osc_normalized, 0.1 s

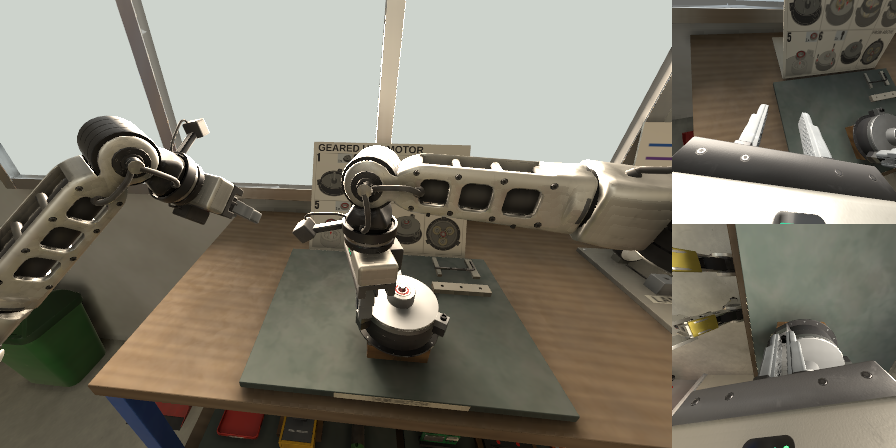R 421 -6 125, -1 0 -100, 97 22 -1, 9. L 536 218 215, 65 -28 -71, -39 -92 0, 44. Base. Camera 129 9 442, 86 8 -51, 10 -100 0

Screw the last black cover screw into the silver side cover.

[0.000, 0.000, 0.000, -0.010, 0.002, -0.331, 1.00, 0.000, 0.000, 0.000, 0.000, 0.000, 0.000, 0.20, 0.000, 0.000, 0.000]
